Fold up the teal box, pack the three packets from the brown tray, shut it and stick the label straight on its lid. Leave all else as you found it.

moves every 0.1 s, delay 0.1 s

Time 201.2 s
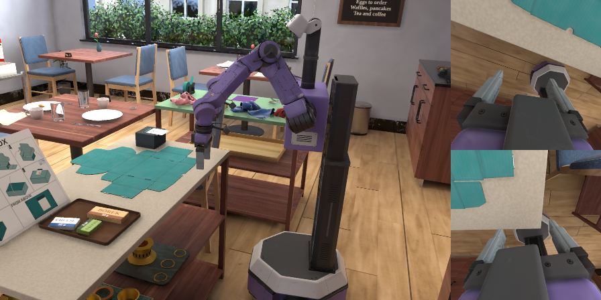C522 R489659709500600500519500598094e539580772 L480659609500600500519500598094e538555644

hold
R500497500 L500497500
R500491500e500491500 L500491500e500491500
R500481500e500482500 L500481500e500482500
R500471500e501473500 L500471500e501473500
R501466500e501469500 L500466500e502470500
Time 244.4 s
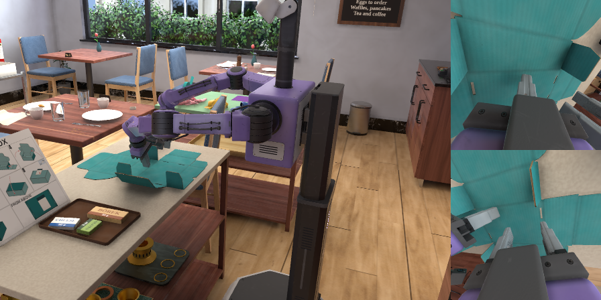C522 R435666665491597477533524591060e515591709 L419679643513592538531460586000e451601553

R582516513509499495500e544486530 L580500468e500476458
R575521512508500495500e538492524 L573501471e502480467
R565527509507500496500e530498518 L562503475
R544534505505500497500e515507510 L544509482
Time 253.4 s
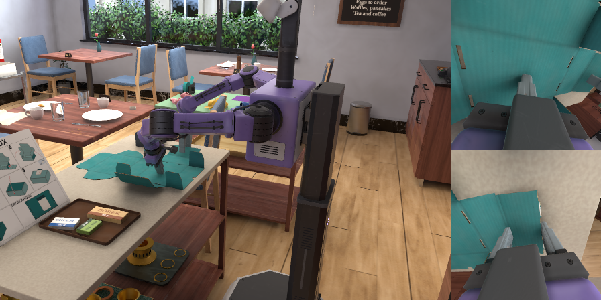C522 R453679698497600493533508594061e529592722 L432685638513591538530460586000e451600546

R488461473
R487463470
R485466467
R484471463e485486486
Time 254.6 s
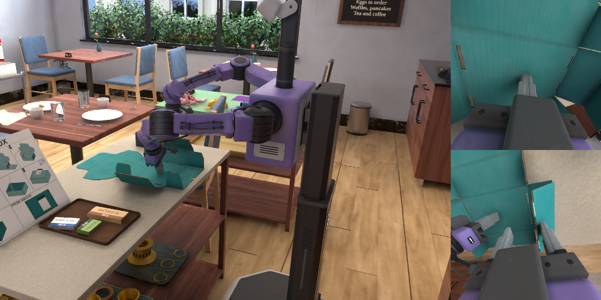C522 R442655664497600492532508594060e515581707 L432685638513591539530459586000e451600545

R537479492503500504500e527476516
R555499491506500505500e534481523
R565515490507500506500e535486524
R569525489507500506500e532490521
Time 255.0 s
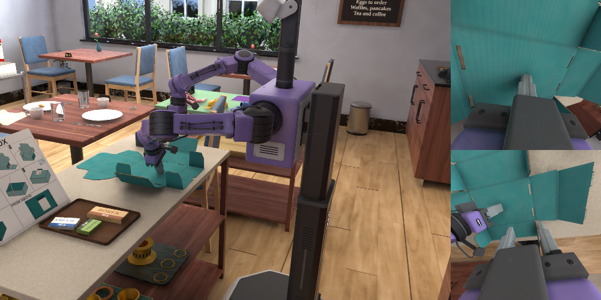C522 R450648661493600495532507594050e521573710 L432685638513591539530459586000e451600545

R568530488507500506500e526493516
R558532490506500505500
R544535493505500504500
R526539497
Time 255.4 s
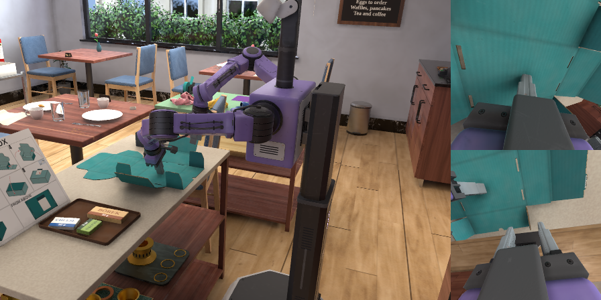C522 R471656659486599503532502595050e529571716 L432685638513591539530459586000e451600545

R511541500501500501464
R501538501e487519499
R497532502500500500500e488518499
R496522501
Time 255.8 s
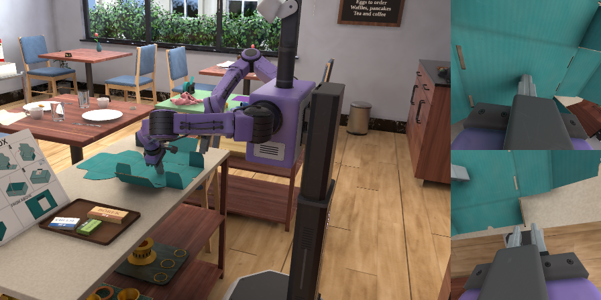C522 R477667658484598506532500595014e528573716 L432685638513591539530459586000e451600545

hold
R498505501
hold
hold
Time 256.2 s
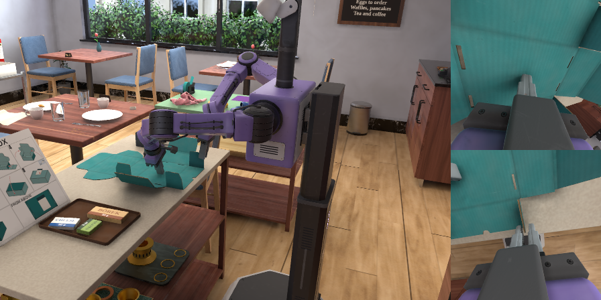C522 R476673658484598506532500595014e525577716 L432685638513591539530459586000e451600546

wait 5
R498501501
hold
hold
R498501501
hold
hold
hold
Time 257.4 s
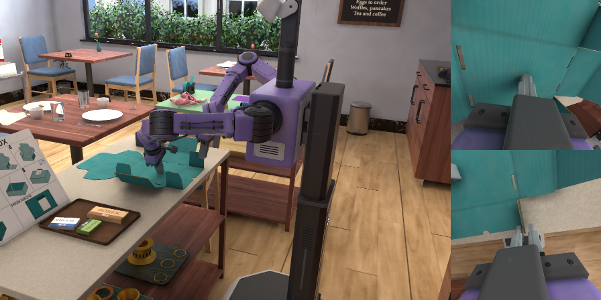C522 R476673658483598506532500595014e525577716 L432685638513591539530459586000e451600546

R498501499
R497501498500500500495
hold
R498500499500500500497
hold
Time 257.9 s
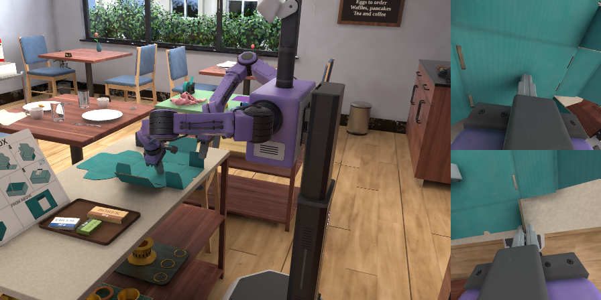C522 R476673658483598506532500595008e525577715 L432685638513591539530459586000e451600546

R499500501500500500497
hold
R499500502500500499500
R496498502499500493500
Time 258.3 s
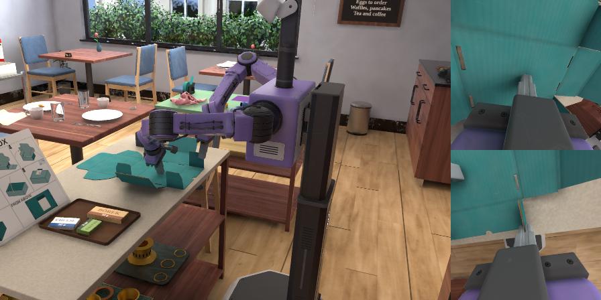C522 R476673657483598505532501595002e525577715 L433685639513591539530459586000e451600546

R492494503496500487500
R486490504493500477504e487506492
R481487505490500472500e481511488
R475486507489500471500e476515484
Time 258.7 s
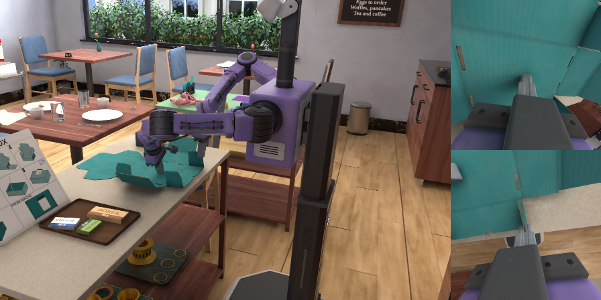C522 R474671658495600502532500595002e524577714 L433685639513591539530459586000e451600546

R470487508490500476500e474515481 L500508499
R465491510492501485500e477514482
R461495511495501493500e480512483
R459501512e482513484
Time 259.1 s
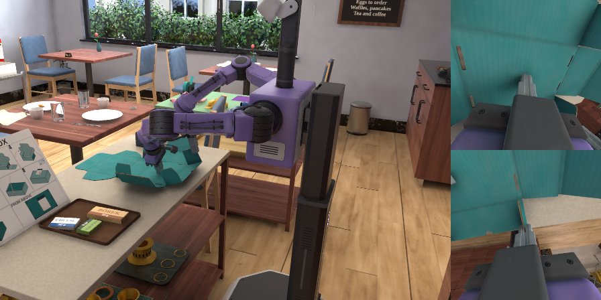C522 R467667660525597493531499595003e516582709 L432684639512591539530459586000e451600545

R459507513499502501504e483514484
R460515513e484519485
R462521512
R468524510
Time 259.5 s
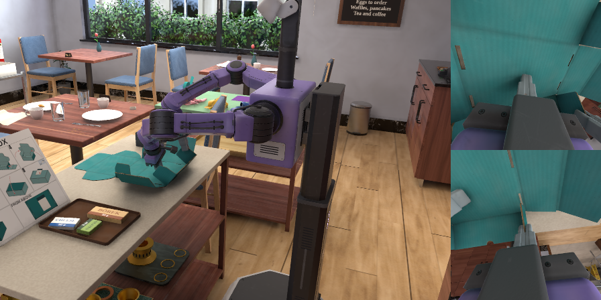C522 R456667664528596491531500595002e511586703 L432685639512591539530459586000e451600546

R474525507501502502500
R483521504
R491515501500502501515
R496510499
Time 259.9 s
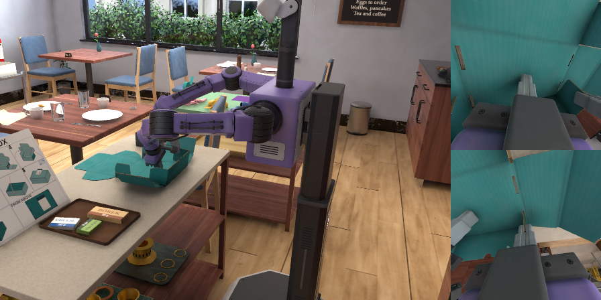C522 R447672667527596491531500595003e506592698 L432685639512591539530459586000e451600546

hold
hold
R499497501501500502500
R496484501502500504500
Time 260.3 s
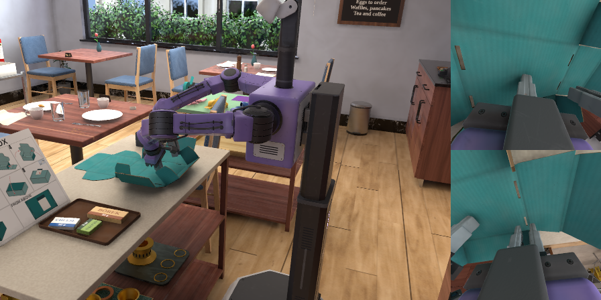C522 R447674666527596491532500595018e506593698 L432685639512591539530459586000e451600545

R493467503503500507532e507479508
R487450506504500511500e512468510
R478443509505500514500e513467508
R460456517507500519500e506477501
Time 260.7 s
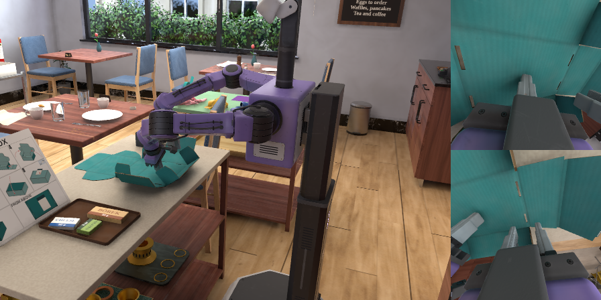C522 R445667667521598493532500595050e508587700 L432685639512591539530459586000e451600545

R443476524509500522500e497494493
R431496530510500524500
R428507531510500524500
R436516527508500521500
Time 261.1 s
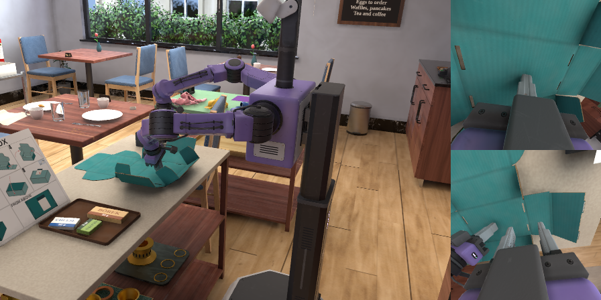C522 R431656672499600500532500595050e508583699 L432685639512591539530459586000e451600546

R448523522506500517500
R464531516504500511500
R475536511503500507494e490529487
R484536507
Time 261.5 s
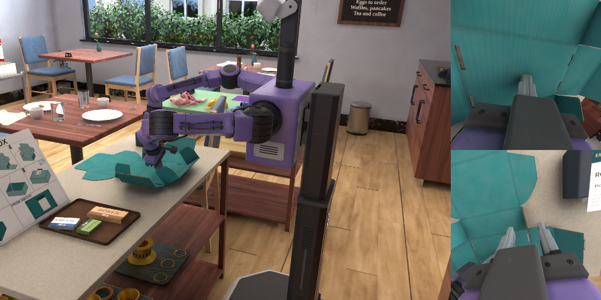C522 R413661679480598507533500595050e504589693 L432685639512591539530459586000e451600545

R490532504
R494522502500500501494
hold
R499506501500500500494
